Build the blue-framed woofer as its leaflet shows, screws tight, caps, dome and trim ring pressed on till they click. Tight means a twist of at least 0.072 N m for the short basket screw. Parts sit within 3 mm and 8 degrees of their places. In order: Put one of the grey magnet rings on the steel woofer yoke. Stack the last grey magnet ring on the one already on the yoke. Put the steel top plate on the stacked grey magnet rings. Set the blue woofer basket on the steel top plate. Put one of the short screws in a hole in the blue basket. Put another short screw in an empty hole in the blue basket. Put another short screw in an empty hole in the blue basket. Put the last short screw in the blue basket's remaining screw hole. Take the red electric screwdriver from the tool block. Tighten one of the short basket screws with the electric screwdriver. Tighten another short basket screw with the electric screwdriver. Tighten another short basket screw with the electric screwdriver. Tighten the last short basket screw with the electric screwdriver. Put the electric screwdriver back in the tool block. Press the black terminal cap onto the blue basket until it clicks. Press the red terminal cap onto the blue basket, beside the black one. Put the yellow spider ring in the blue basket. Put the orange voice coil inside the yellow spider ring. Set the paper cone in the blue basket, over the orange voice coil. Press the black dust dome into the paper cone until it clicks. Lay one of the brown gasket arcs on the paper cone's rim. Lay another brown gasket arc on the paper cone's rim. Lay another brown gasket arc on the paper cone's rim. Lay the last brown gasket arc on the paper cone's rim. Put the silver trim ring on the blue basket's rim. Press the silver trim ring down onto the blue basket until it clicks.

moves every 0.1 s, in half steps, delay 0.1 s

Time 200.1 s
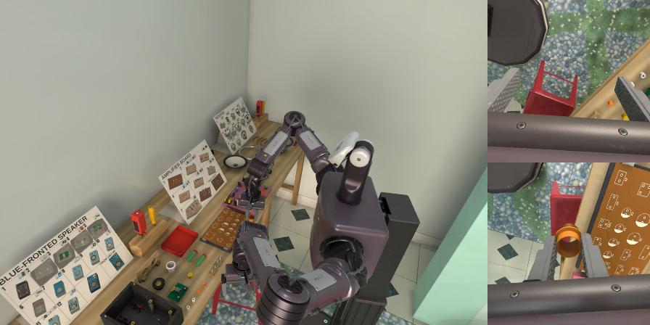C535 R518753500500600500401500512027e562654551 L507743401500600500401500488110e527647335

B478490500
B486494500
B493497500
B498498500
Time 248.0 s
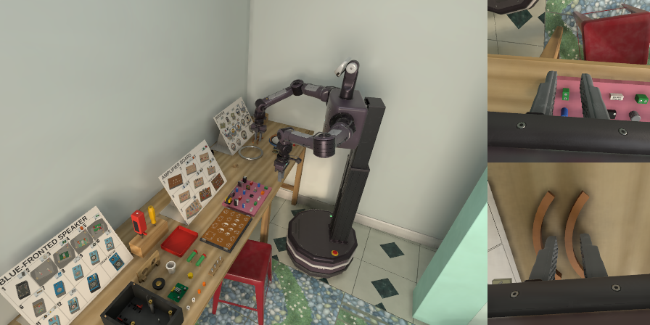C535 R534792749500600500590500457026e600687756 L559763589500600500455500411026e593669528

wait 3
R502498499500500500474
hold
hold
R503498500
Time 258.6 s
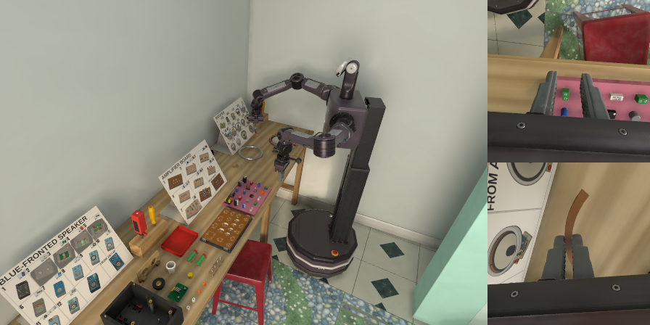C535 R528773751500600501600500505008e597675753 L559763589500600500455500411026e593669528

R538450474500440500500
R546460467500440500500
R550470464499440498500
R552480459499442498500
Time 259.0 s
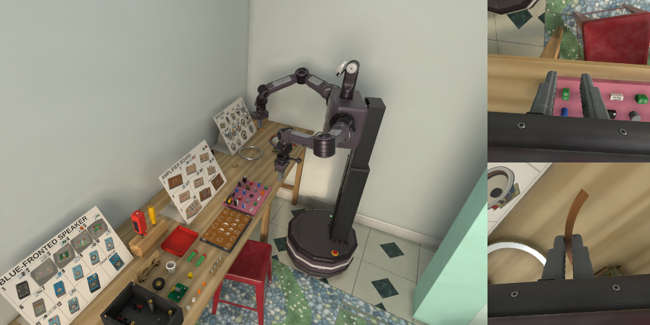C535 R537763745499600501587500549008e605667759 L559763589500600500455500411026e593669528

R554486458500442500500
R555490460500440500500e520484509
R555494460500440500500e519484508
R557496458499440498500
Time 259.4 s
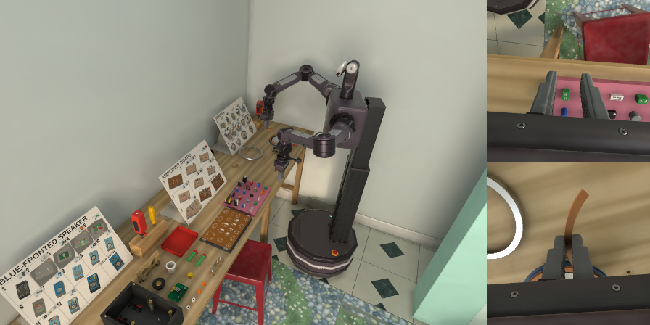C535 R548760736499600501556500583008e612663763 L559763589500600500455500411026e593669528

R557494458499440498500
R555494460500440500500
R554494458500442500500
R555494457502442499500
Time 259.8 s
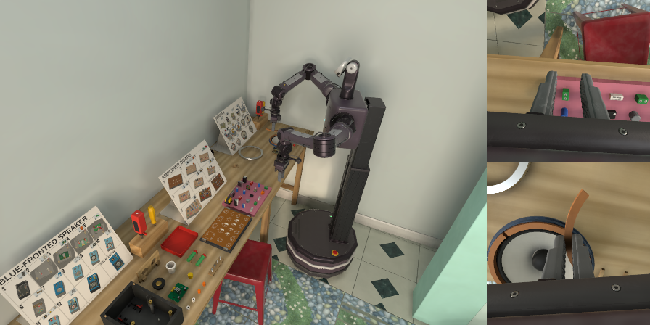C535 R560759727499600500513500599008e617662765 L559763589500600500455500411026e593669528

R557494458500440500500e509486498
R555496460499440498500e507488499
R555496460499440498500e504490499
R554496458500440500500e500492497
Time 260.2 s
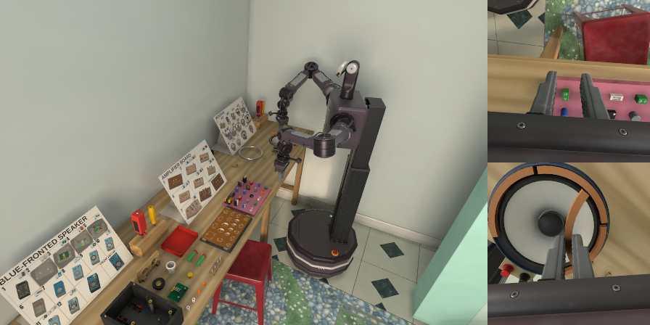C535 R572758718500600500467500595008e620659766 L559763589500600500455500411026e593669528

R555498457500442500500
R557500458500442500500
R555506460500440500500e489504496
R549520465499444498500e481516495
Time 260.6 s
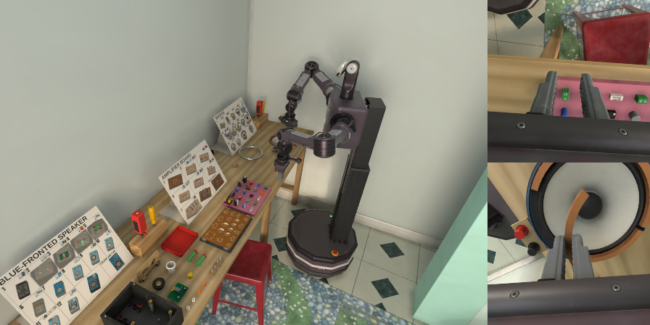C535 R584758709499600501429499570008e620658766 L559763589500600500455500411026e593669528

R535538474499452498500e473530496
R520538486500468500500e477530498
R509518495500486500500e489518499
R504502499
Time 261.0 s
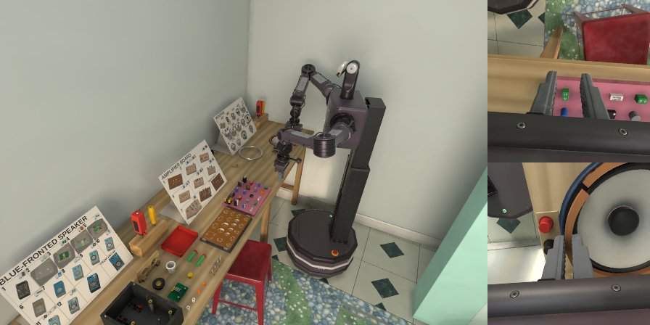C535 R590765704500600500411500545008e615663765 L559763589500600500455500411026e593669529

hold
hold
R501508502
R500516500500502503500e497518503
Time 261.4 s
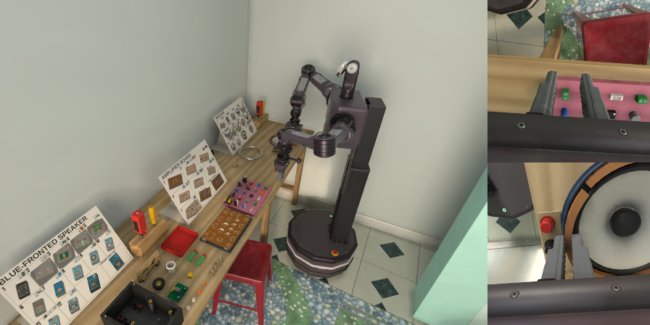C535 R591765704500600500411500545008e615664765 L559763589500600500455500411026e593669529

R502518499e498524507
R503514500e497522503
R504508502
R503502500
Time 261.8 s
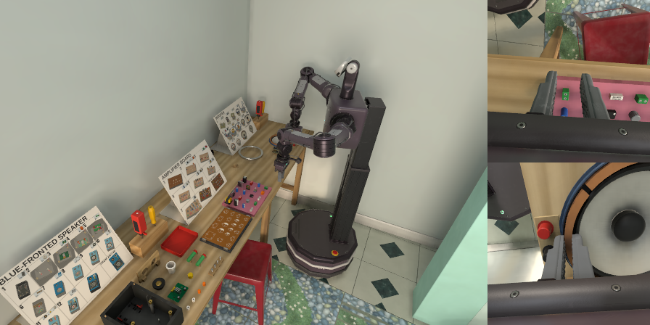C535 R591769704499600500411499545008e615668766 L559763589500600500455500411026e593669529

hold
hold
R503500500500500500510
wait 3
R500498500
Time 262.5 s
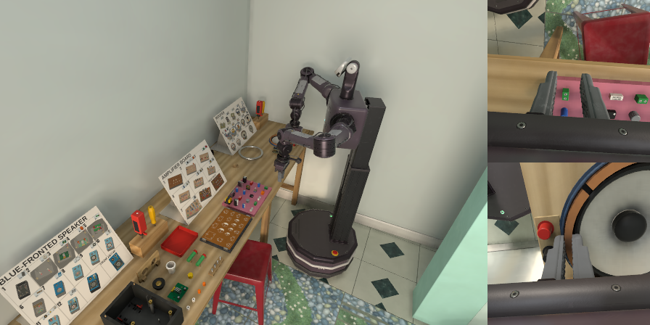C535 R591769704499600500411499545008e615668766 L559763589500600500455500411026e593669528

hold
R503492500
R503482500
R490470503500506500500
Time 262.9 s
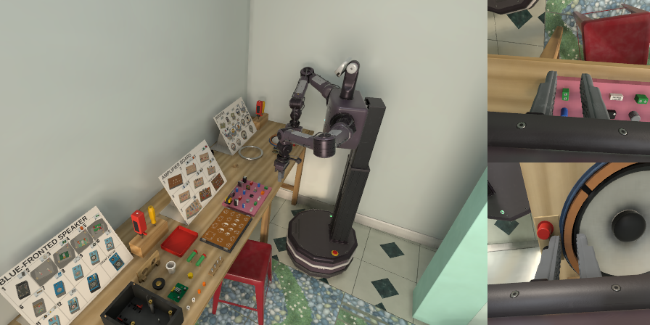C535 R591769704499600500411499545018e615668766 L559763589500600500455500411026e593669528

R469460510500520500500
R447462515500532500500
R431476520500536500500
R423490522500536500500
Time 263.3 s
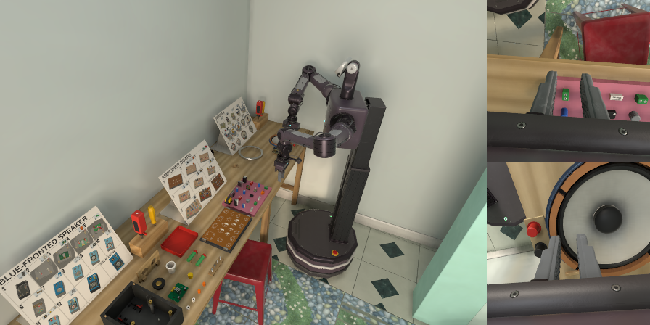C535 R584761706499600500418499557018e616665766 L559763589500600500455500411026e593669529

R420498522500536500500e469496481
R420500522500534500500e465494477
R420502522500534500500
R421504524500536500500
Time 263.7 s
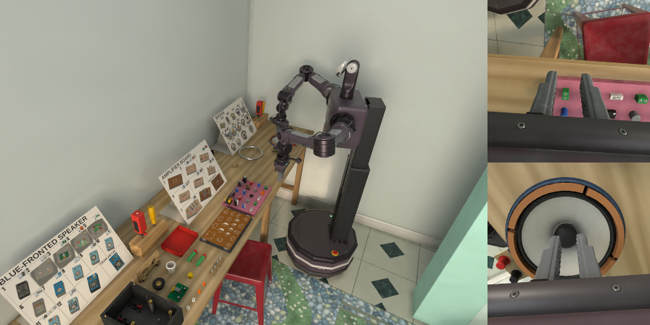C535 R566760711499600500437499577018e611664762 L559763589500600500455500411026e593668529

R420504522501536502500
R420504522501536502500
R420504522498536501500
R420506522498534501500
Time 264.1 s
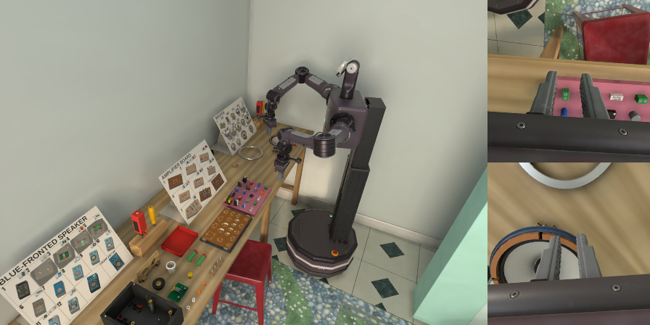C535 R547761715500600501460499592018e603666756 L559763589500600500455500411026e593669528

R420510522501534502500
R424522521501536502500
R431538520500536500500
R449552516500532500500
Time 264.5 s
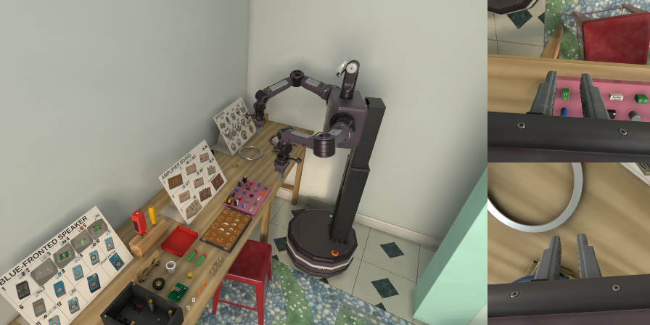C535 R529764720500600500487500599018e593670748 L559763589500600500455500411026e593669528

R472568510500526503500
R488558505500518503500
R500528503501508502500
hold
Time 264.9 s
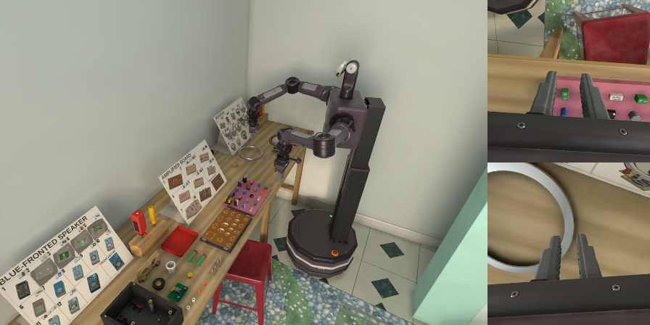C535 R521777722501600500507500600018e587679741 L559763589500600500455500411026e593669528

hold
hold
R501510502500500500512e491502489
R501522502
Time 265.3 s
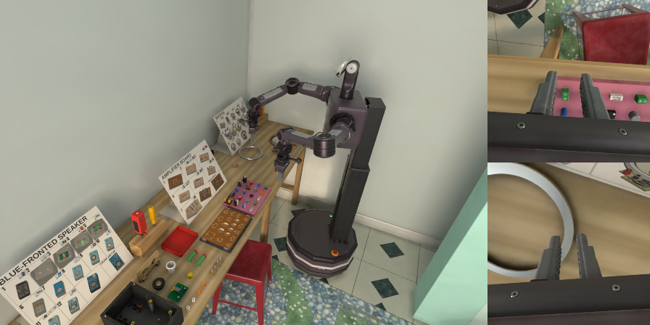C535 R521778722500600500508500600018e587679741 L559763589500600500455500411026e593669528

R501526502
R503526500498500501500
R503524500
R504524502
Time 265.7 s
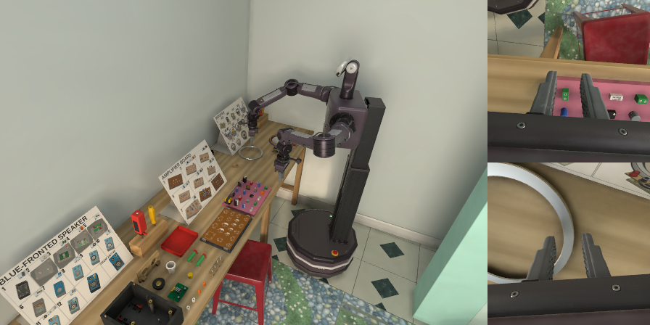C535 R521784722500600500508500600030e586682739 L559763589500600500455500411026e593669528

R501528502
R503530500
R503518500
hold
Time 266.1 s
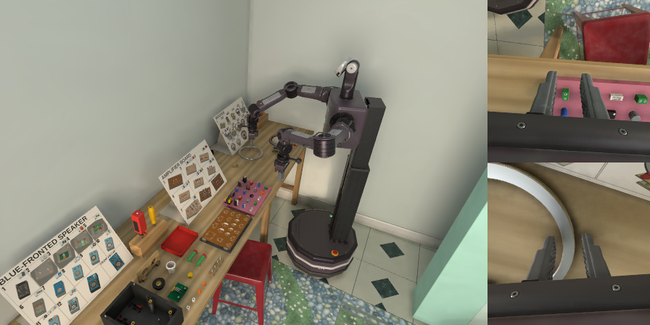C535 R521790723500600500508500600030e586685738 L559763589500600500455500411026e593669528

hold
hold
R503498500500500500470
hold
hold
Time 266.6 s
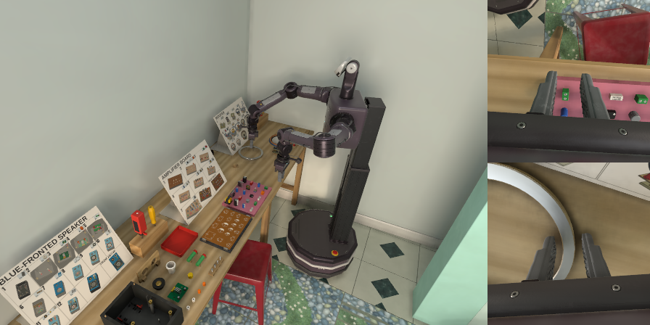C535 R521790723500600500508500600030e586686738 L559763589500600500455500411026e593669528

hold
hold
hold
R504498502
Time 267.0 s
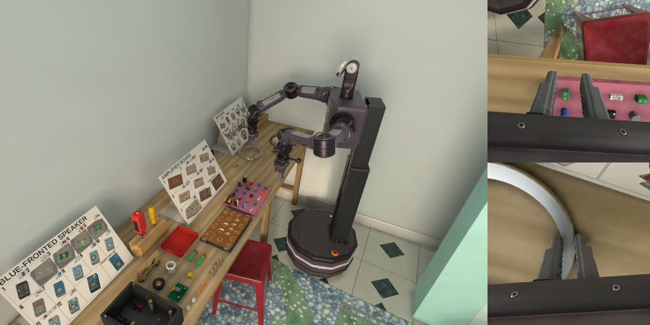C535 R520791722500600500508500600014e586686738 L559763589500600500455500411026e593669528

R504490502
R503478500500498500500
R502450499500490500500
R503420500500482500500
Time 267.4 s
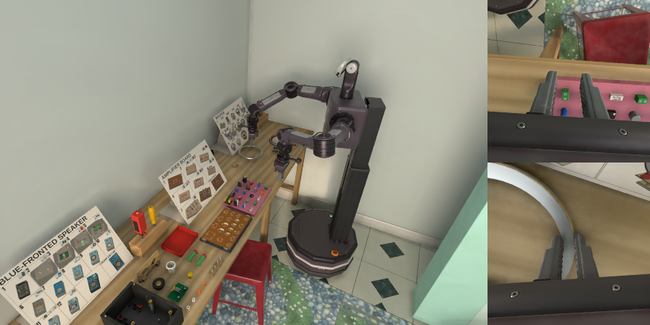C535 R521789723500600500507500600013e586685738 L559763589500600500455500411026e593669528

R504402502498478501500
R507398502500476500500
R521400503499474498500
R541406505499474498500
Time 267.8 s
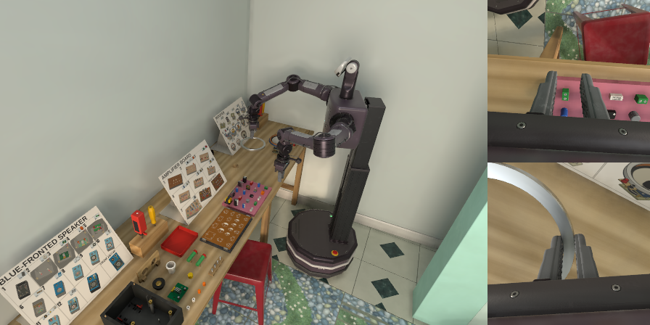C535 R521769723499600500491500600013e589673742 L559763589500600500455500411026e593669528

R566424511500474500500
R585446515500474500500e559460552
R598472518499476498500
R605492517499474498500
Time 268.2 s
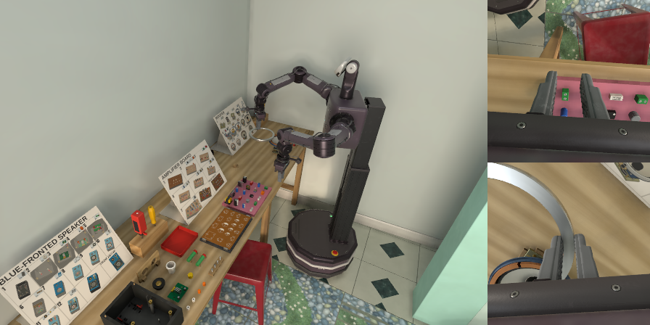C535 R534752725499600501471499596013e600662753 L559763589500600500455501411026e593669528

R605510517499474498500
R596524516499476498500
R573546513500478497500
R548562507502482499500
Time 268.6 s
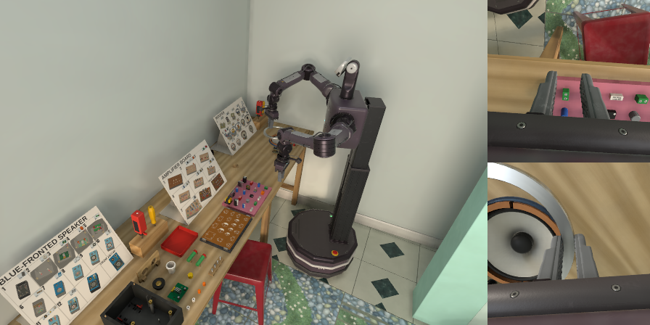C535 R556754729499600500453500588013e617663766 L559763589500600500455500411026e593669528

R523544502500490500500
R507514499
hold
hold
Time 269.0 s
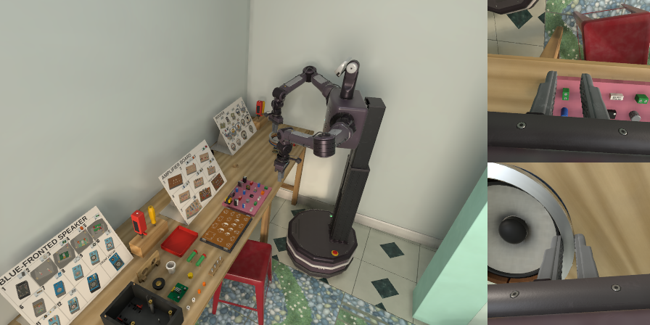C535 R562763730500600500445499584013e619667768 L559763589500600500455500411026e593669529

R504506499499500498500
R504518499
R503522500499500498500e486504493
R503518500e491500495
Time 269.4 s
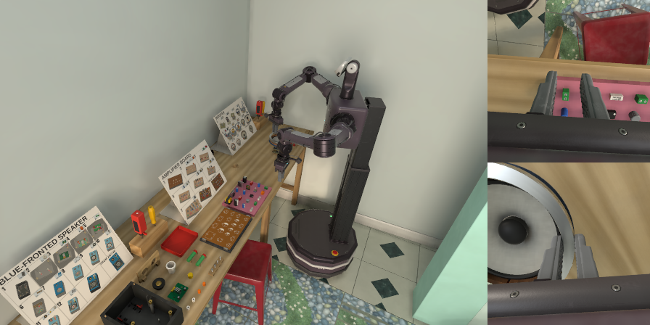C535 R562765730500600500445500584013e619668768 L559763589500600500455500411026e593669528

R502508499
hold
hold
hold
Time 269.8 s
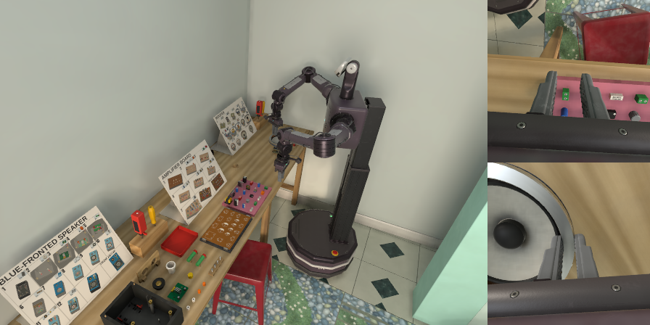C535 R562768730501600500445501584013e618668767 L559763589500600500455500411026e593669528

R503500500500500500510 L502498499500500500474
R503500500500500500508
R502498499
L503500500
hold
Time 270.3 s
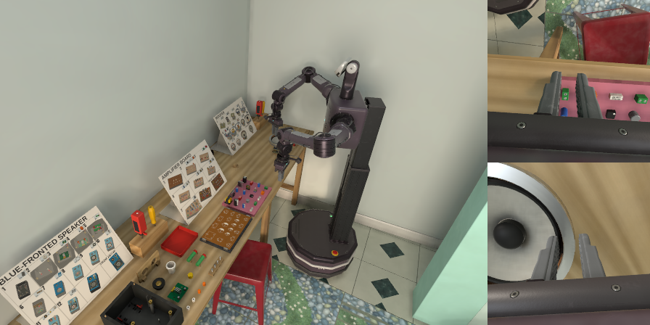C535 R562768730501600500445501584023e618668767 L559763589500600500455500411009e593669528

hold
R503496500 L502498506500496500500
R503488500 L509496539499476498500
R503476500500502500500 L517494574497454497500e435474556
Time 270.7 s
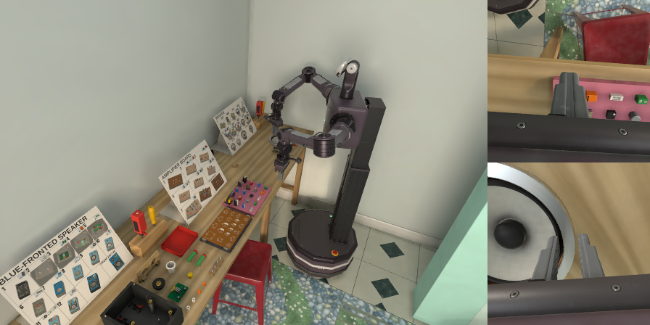C535 R562767729501600500445501584021e618668767 L559763589500600500456500410000e593669529

R505472503500514500500 L521492592499444496500e430474569
R508472506500526500500 L522492599501440494500e433482573
R516482507500530500500 L523492597501438494500
R525496508500530500500 L522492599501440494500
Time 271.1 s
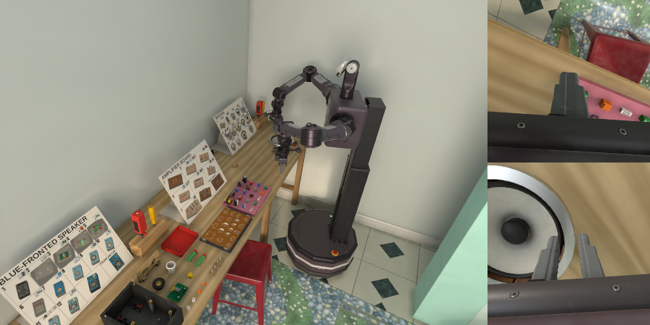C535 R563762730501600500454501589021e620666768 L563762608504600500494500400000e579664542

R528508508501530502500 L522492599502438493500
R523514509501528502500 L521492597503438495500
R515510506500518500500 L519492598503438495500e464506576
L519492598503440495500
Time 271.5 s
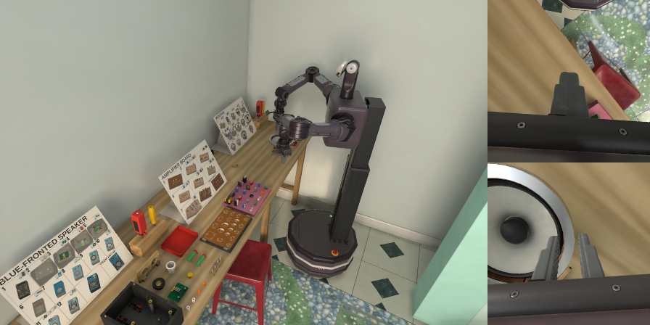C535 R568763732500600500475500597021e625669771 L567760630507600503540500408000e567665559

L519492598505440496500
L519492598505438496500
L518492597505438496500
L518492597506438498500e488512577
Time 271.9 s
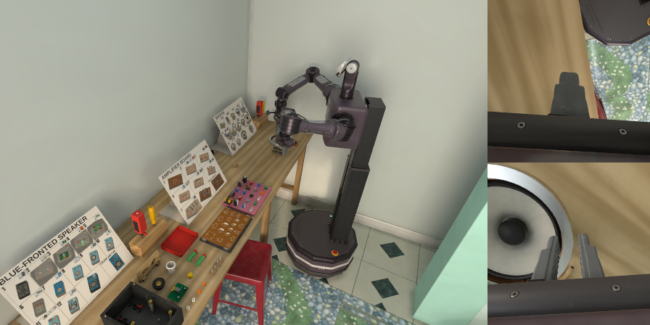C535 R568764733500600500478500597021e626669771 L571759652508599509577500436000e561667576

L519492598506438498500
L519494598507440499500
L518498597507440499500
L515504594507440499500
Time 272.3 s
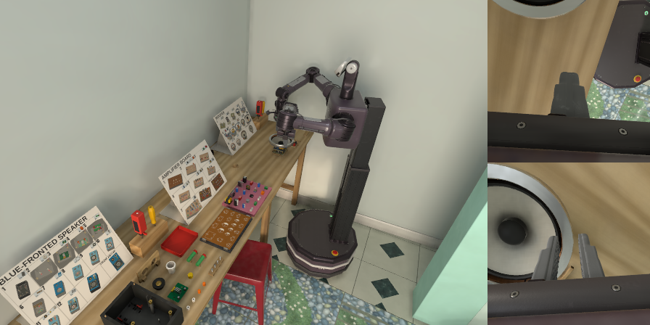C535 R568764733500600500478500597021e626669771 L574758675503599516597500477000e559671594

L512520581506444501500
L510536559506452501500
L507528531504472502500
R502498496
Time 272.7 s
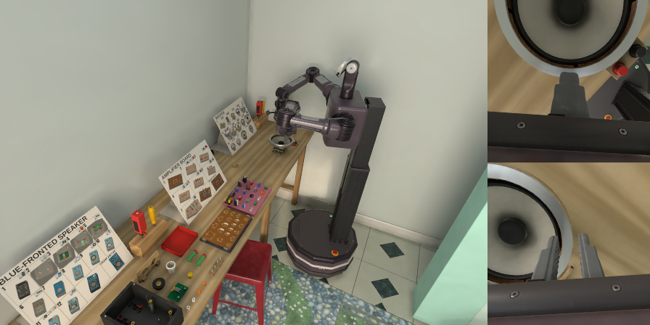C535 R568764733500600500478500597021e625669771 L577762693496598520598500519000e561677610

hold
hold
hold
hold
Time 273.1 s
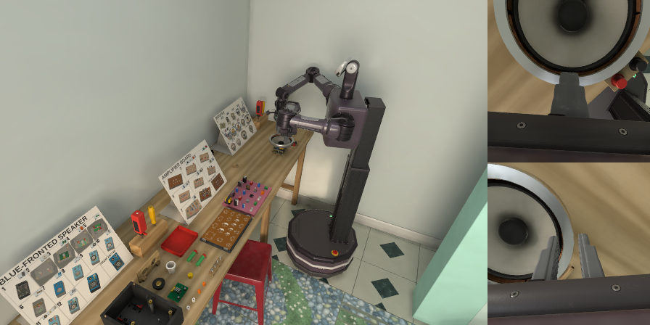C535 R568764732500600500478500597021e625669771 L577763694495598520597500523000e561678611

R502498499500500500478
L502498499
hold
hold
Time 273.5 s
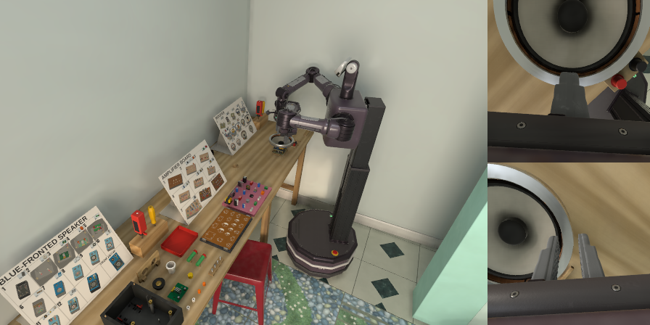C535 R568764733500600500478500597021e625669771 L577763694495598520597500523000e561678611

hold
hold
hold
hold
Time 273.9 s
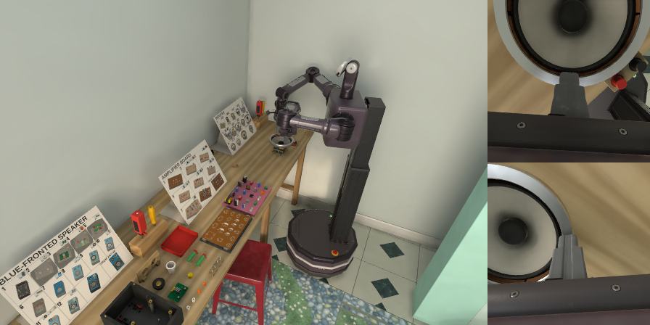C535 R568764733500600500478500597000e625669771 L577763694495598520597500523000e561678611

R503504497 L500504497
R503512497 L502512499
R503516497 L502516499e501504504
R503512497 L502512499
R503510497 L502510499
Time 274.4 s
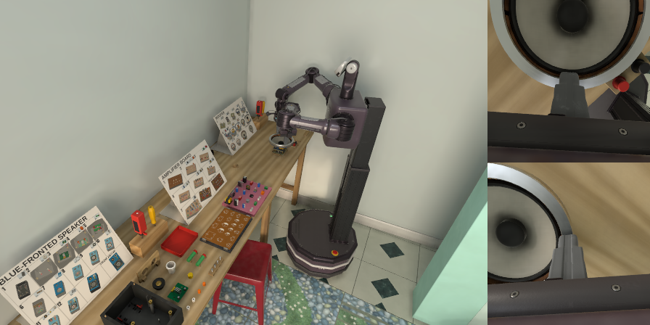C535 R568766733500600500478500597000e625670771 L577766694495598520597500523000e561679612

R502508499 L503508497
R502508499 L503508497
R502510499 L502512496499500498500
R502514499 L502516496
